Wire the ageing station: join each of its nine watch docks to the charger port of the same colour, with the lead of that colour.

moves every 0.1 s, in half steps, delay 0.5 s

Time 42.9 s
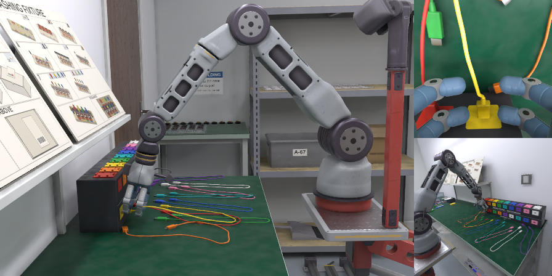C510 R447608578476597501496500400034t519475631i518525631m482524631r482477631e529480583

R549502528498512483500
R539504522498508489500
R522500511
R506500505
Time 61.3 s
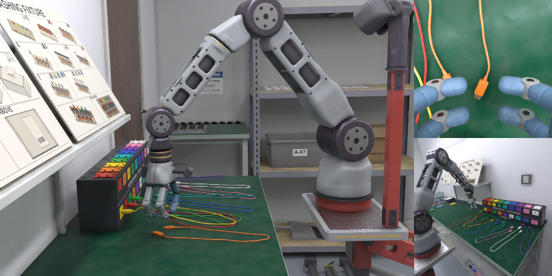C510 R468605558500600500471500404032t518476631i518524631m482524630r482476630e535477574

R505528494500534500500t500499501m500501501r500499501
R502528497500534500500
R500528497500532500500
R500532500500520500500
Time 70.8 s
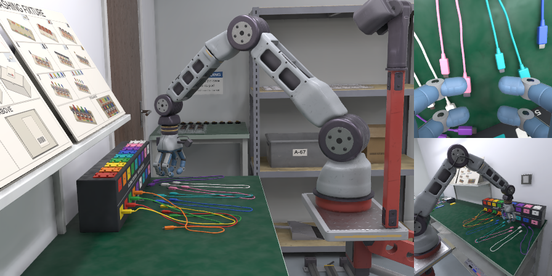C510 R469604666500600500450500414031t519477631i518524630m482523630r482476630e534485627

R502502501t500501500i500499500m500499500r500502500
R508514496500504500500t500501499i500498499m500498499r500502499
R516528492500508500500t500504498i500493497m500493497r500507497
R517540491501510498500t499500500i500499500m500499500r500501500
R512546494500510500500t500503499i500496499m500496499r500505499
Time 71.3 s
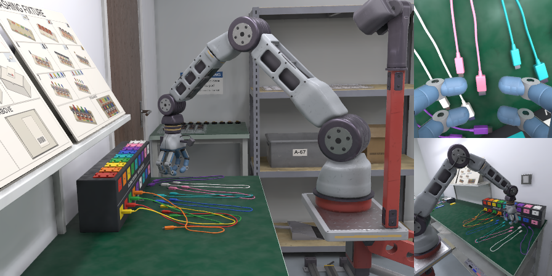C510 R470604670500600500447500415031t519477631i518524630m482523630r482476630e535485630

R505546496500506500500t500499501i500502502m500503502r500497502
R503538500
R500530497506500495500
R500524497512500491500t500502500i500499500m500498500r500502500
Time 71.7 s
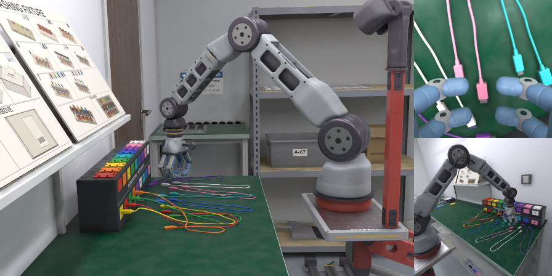C510 R473608669500600500444500417025t519479629i518520629m482519629r482481629e534486630

R498518499509500494500t500506500i500495500m500495500r500505500
R500510500t500505501
R500510500i500496501m500495500r500505500
R500512500t500501502i500495500m500495500r500505500
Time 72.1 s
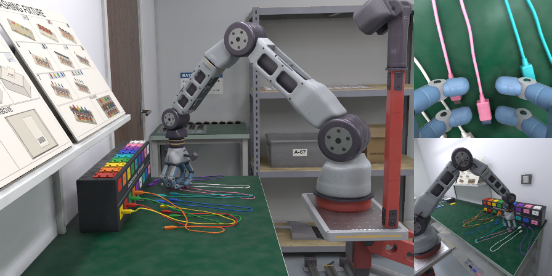C510 R474617669501600500441501419027t518478630i518521630m482521630r482479630e532489632

Rt500501501i500495500m500495500r500505500
Rt500502501i500495500m500500501r500499500
R502510501t500503501i500496500m500501500r500499499
Rt500503501i500496500
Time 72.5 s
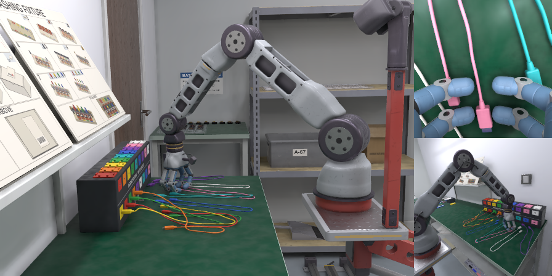C510 R474620669504600506441507420017t518485629i518517630m482517630r482483631e529491631

Rt500503501i500496501
Rt500504501i500496501
Ri500495501
Rt500504500i500495500
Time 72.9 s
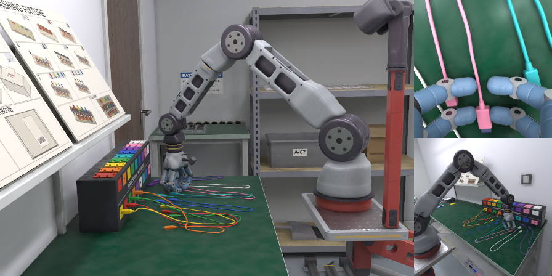C510 R474620668504600506441507420009t518487630i518512630m482515630r482484631e529491630

Rt500504500i500495500
Rt500504500i500495500
Rt500505500
Rt500501499i500498499
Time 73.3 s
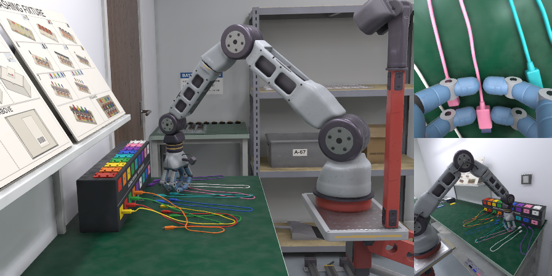C510 R474620669505600506441508420002t518490631i518508631m482516630r482484630e529491630

Rt500508494i500488491m500489494r500511494
Rt500515489i500478482m500479487r500521487
Rt500519486i500473476m500474482r500526482
hold
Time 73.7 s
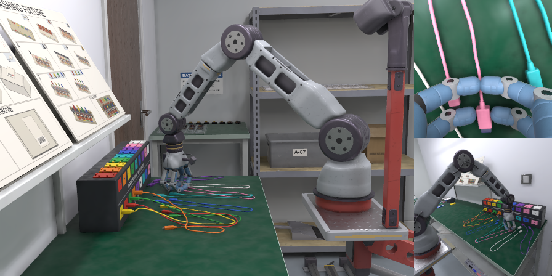C510 R474620669505600506441508420000t519491631i518504632m482516630r482484630e529491630

hold
hold
R500492500
R499474504499498502500
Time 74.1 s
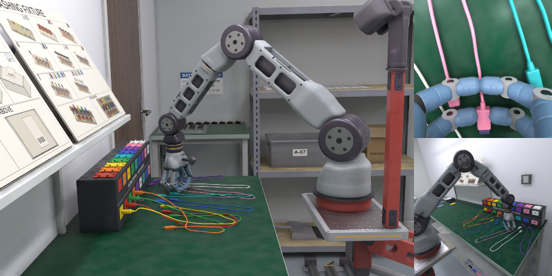C510 R474620669505600506441508420000t519491630i518504631m482514629r482486629e529491630

R495458519499490502500t500519486i500473476
R491456536498482503500
R487468553496474502500
R486482565497468500500i500472475
R482492569497466500500m500474482r500526482
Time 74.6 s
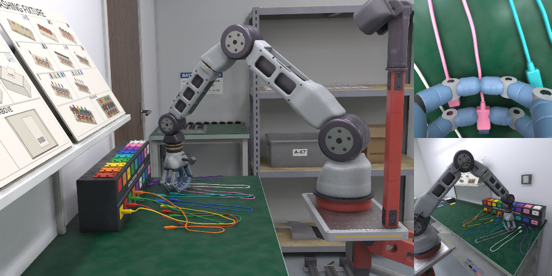C510 R474619669505600506441508420000t519492630i518504631m482514629r482486629e529491630

R482492569498466503500t500519485
R482496569498466503500
R484496571499466502500
R482498567497466500500
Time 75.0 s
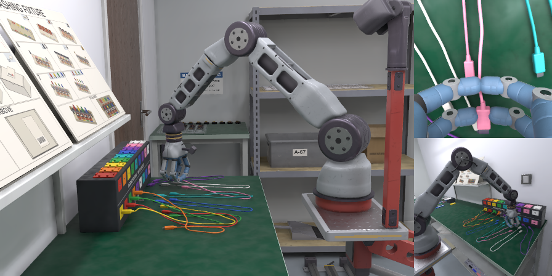C510 R472611676503600505451506413000t519492631i518504631m482514629r482486629e532489632

R480496560497470500500
R475498546499482502500
R475500529
R485502513
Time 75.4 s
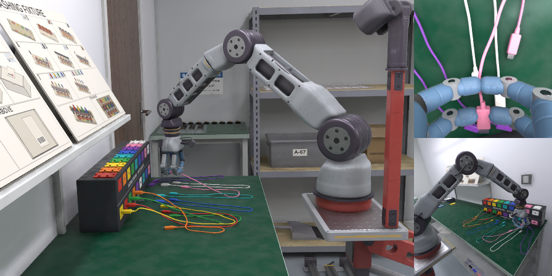C510 R469609691501600503475503403000t519492631i518504631m482513630r482486629e531495641

hold
hold
hold
R490498500
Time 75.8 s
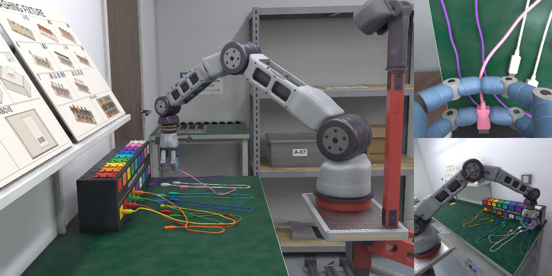C510 R464609704500600501495501400000t519492631i518504631m482513630r482486629e529504648

R479496501498498499500
R474500501
R477504500
R480508500
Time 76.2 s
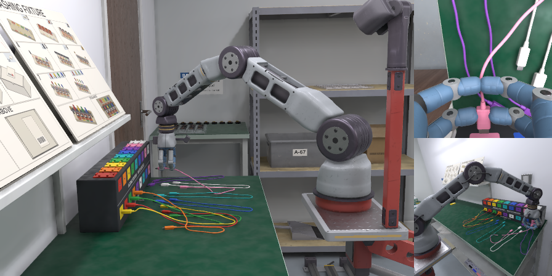C510 R463609705500600501495501400000t519492631i518504631m482513630r482486629e528507649

R482508501
R484504501
R487498500
R484498501
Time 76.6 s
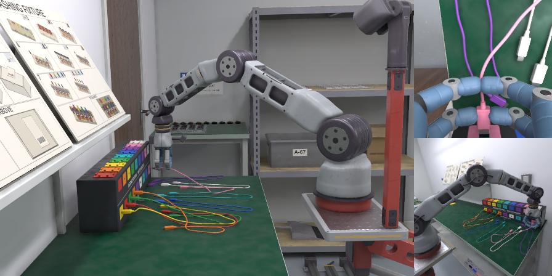C510 R459609705501600500496500400000t519492631i518504631m482513630r482486629e526510649

R482498501m500474481
R480498500
R478498499
R483498499
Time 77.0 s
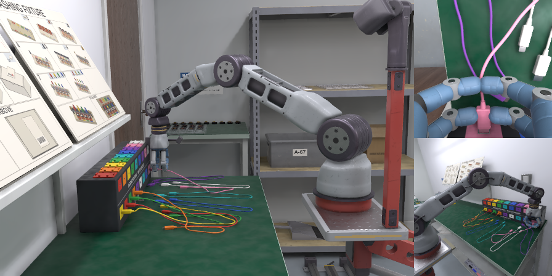C510 R456610706501600500496500400000t519492631i518504631m482514630r482487629e524514650

hold
hold
hold
hold
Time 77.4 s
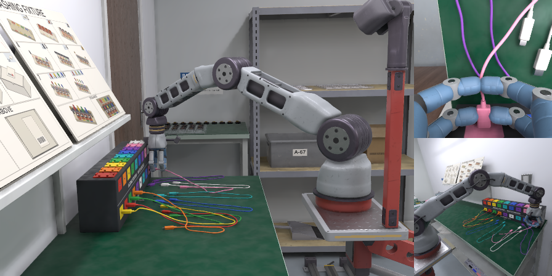C510 R454610706501600500496500400000t519492631i518504631m482514630r482487629e522516650

R491498498t500516487i500475479m500476484r500523485
R498498499t500505494i500491490m500488492r500511493
Rt500490500i500512498m500504499r500496500
Rt500485500i500520499m500510500r500490501
R497498498t500484501i500522501m500512501r500489501
Rt500492500i500512501m500508501r500492501
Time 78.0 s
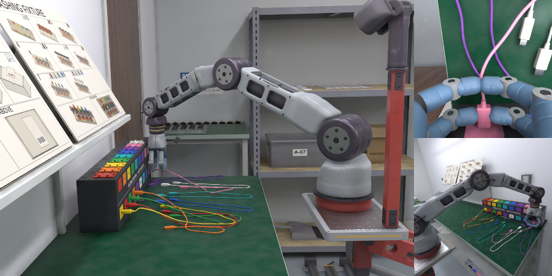C510 R454610706501600500496500400000t519492631i518504631m482514630r482487629e522516650

Rt500498500i500504501m500502501r500497501
R502498501t500501500
R507486498r500501500
R514474491i500499500
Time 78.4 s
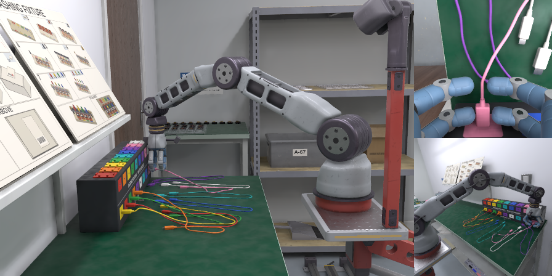C510 R453610706500600501496501400020t519480631i518517630m482519630r482481630e523515649

R525470471499506502500
R533476450500514500500
R534486433500518500500
R531500426498518499500
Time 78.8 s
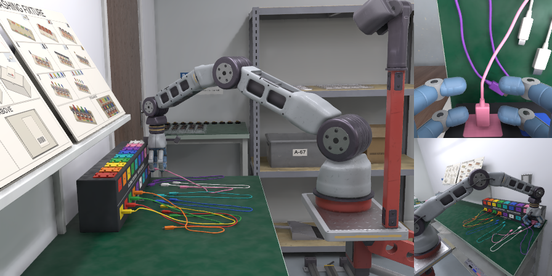C510 R454609706500600500496501400032t519476631i518524631m482524631r482476631e523515649

R528504433498516499500
R522504449500512500500
R512502471
hold
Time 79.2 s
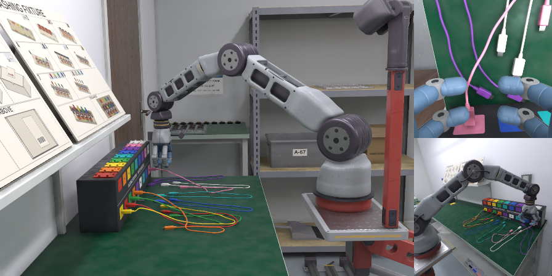C510 R459604698500600501489501401031t519476630i518524631m482523631r482476631e527505645

R500500500498500499500
hold
hold
R507516498t500501500i500498500m500498500r500502500
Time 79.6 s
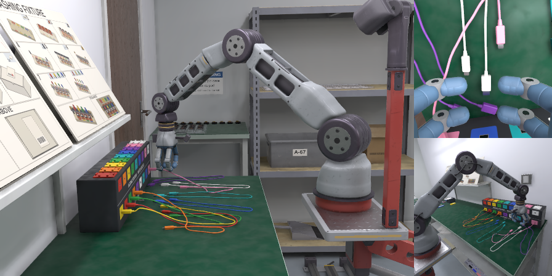C510 R464604685500600501479501402031t519476630i518523631m482524631r482476631e530494638

R512530497i500498499m500497499r500503499
R512542497t500504498i500493497m500493497r500507497
R510546497t499500500i500499500m500499500r500501500
R504546498t500500501i500501501m500502501r500498501
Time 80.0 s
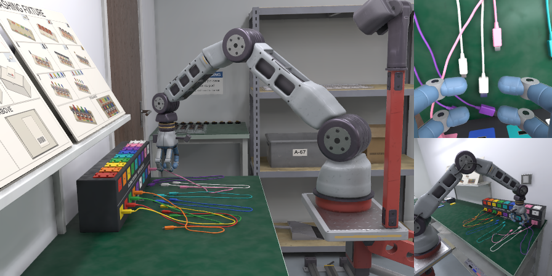C510 R464604685500600500479500402031t519476630i518523631m482524631r482476631e531494637

R500536500503500500500
R501530498508500496500
R501524498512500494500t500502500i500499500m500498500r500502500
R498516499509500494500t500506500i500495500m500495500r500505500
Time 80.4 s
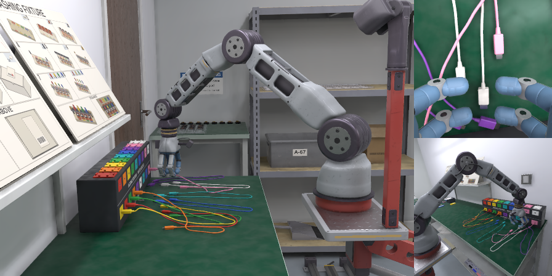C510 R467611684500600500479500402024t519479629i518519629m482519629r482481629e530495638

R498512499t500504501
R500512500i500495500m500495500r500505500
Rt500501501i500495500m500495500r500505500
Rt500500502i500495500m500495500r500505500
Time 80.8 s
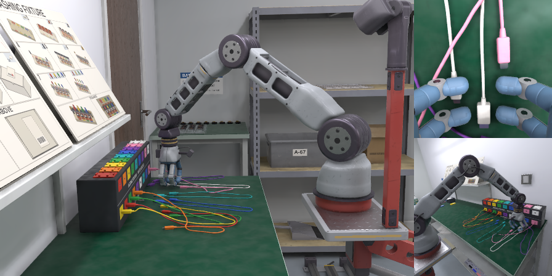C510 R467618684502600504479504402026t519479630i518521630m482522630r482478630e527498639

Rt500501502i500495500m500495500r500500501
Rt500502502i500495500m500501500r500499500
Rt500503501i500495500m500501500
Rt500503501i500495500
